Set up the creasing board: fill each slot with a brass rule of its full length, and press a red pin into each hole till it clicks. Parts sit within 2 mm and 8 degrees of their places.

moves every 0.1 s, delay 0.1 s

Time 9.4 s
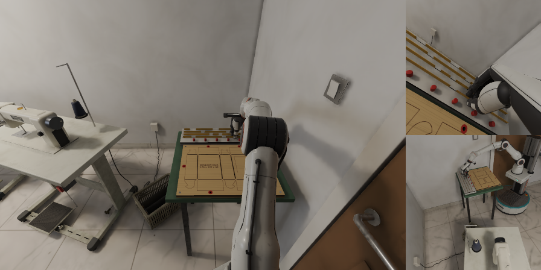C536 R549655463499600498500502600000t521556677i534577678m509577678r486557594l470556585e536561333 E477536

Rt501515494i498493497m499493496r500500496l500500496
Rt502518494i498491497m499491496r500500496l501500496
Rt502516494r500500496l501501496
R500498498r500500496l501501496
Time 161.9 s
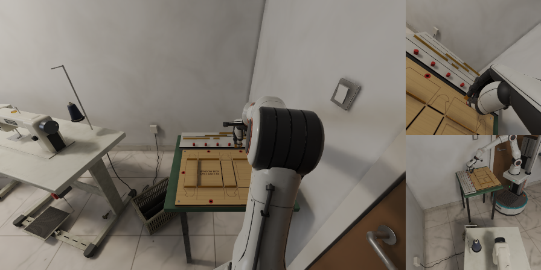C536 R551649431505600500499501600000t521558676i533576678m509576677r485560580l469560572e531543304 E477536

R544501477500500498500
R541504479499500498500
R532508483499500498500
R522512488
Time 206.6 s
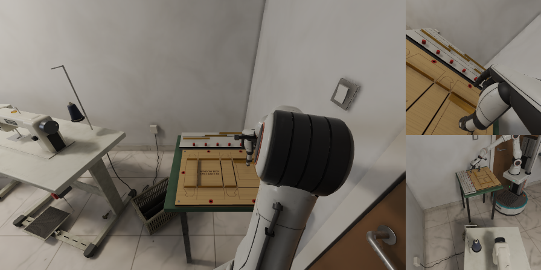C536 R553653418500600503499497600067t522505677i522626678m509561606r486557594l470555585e530541296 E477536

Rt500511500i500488498
Rt500510499i500488492
Rt500509495i501488484
Rt500510488i502489482
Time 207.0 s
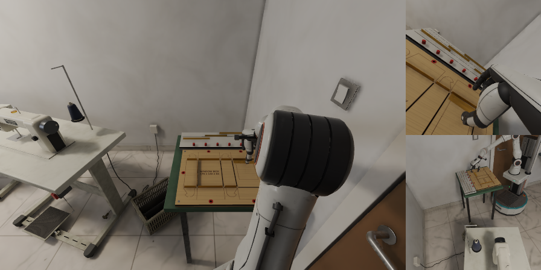C536 R553653418500600503499497600042t522521675i522606669m509561606r486557594l470555585e530541296 E477536

Rt501509483i502490487
Rt500504490i501497494
Rt501504490i500498499
Rt501505494i500497500
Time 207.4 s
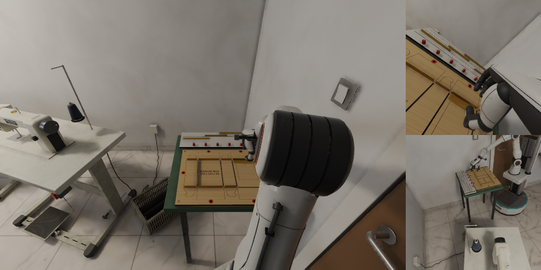C536 R553653418500600503499497600029t523530659i524598656m509561606r486557594l470555585e530541296 E477536

Rt501504495i500497500
Rt500503499
Rt500502500
Rt501504500
Rt501504499i501497499m500500499r500500499l500500499
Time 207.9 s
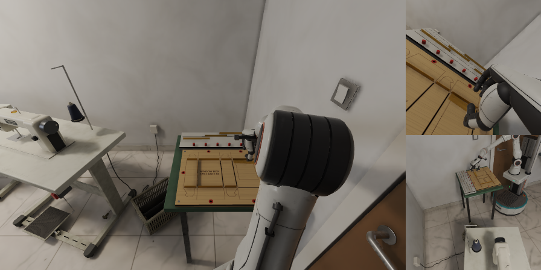C536 R553653418500600503499497600022t523535655i524596656m509561606r486557594l470555585e530541296 E477536

Rt500502500i500499500r500499500l501500500
Rt500503499i500497499m500500499r500500499l500500499
R500500499t500500501i500501500m500500501r500500501l500500501
R500501499
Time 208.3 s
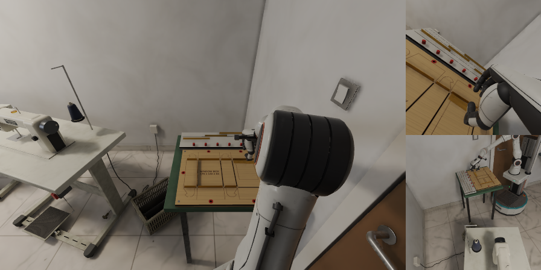C536 R553653418500600503499497600017t524539654i524594656m509561605r486557593l470555584e530541296 E477536

Rt500499500i500502501
R500501500
R500502500
R500502499
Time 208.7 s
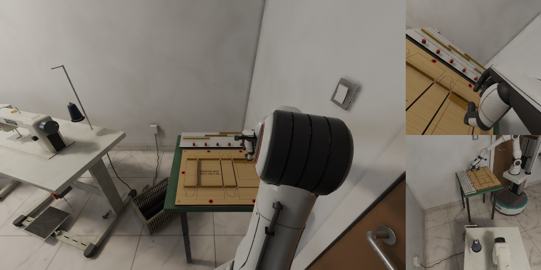C536 R553654418500600503499497600019t524538654i524595656m509561606r486557594l469555585e531541297 E477536

R499502499
R499502499
R500502499
R500502499
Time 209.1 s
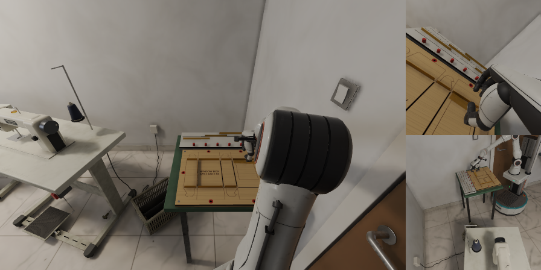C536 R553655418500600503499497600019t524538654i524596656m509561606r486557594l469555585e531541297 E477536

R500503500
R500503500
R500503499
R500503499
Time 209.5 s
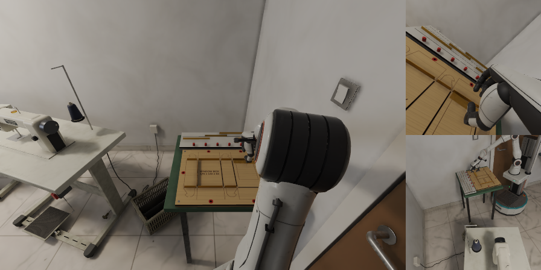C536 R553657418500600503499497600019t524538654i524596656m509561606r486557594l469555585e531541298 E477536

R500504499
R500504499
R500504499
R500504500
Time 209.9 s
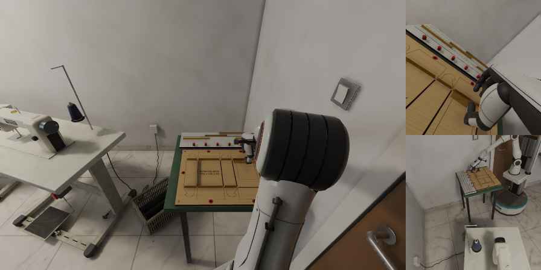C536 R553659418500600503499497600019t524538654i524596656m509561606r486557594l469555585e531541299 E477536

R500504500
R500504499
R500504499
R500504499
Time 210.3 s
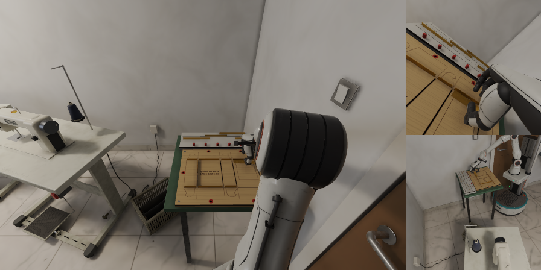C536 R553661418500600503499497600019t524538654i524596656m509561606r486557594l469555585e532542300 E477536

hold
R500501499
hold
hold
